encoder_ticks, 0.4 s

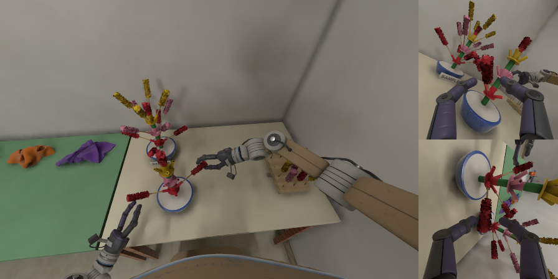R joints 42 16 -50 57 -53 5 10, 457 -18 187, 16 82 -55, -4 56 83, 40, tips 0 -29 146, 0 28 147. L joints -8 17 -12 43 -32 74 114, 323 245 153, 85 -45 26, -51 -62 60, 41, tips 0 29 146, 0 -28 146. Torso joints 638. Base. Head -6 49. Camera 92 -7 764, 66 -7 -75, -10 -99 0
2531,2232,1480,2697,1449,2101,2166,40,0,-29,146,0,28,147,1956,2237,1910,2541,1681,2895,3348,41,0,29,146,0,-28,146,638,0,0,2048,1983,2601

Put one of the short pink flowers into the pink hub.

2521,2265,1498,2743,1433,2097,2183,42,0,-29,146,0,29,146,1955,2237,1911,2542,1681,2894,3348,41,0,30,146,0,-29,146,638,0,0,2048,1982,2602
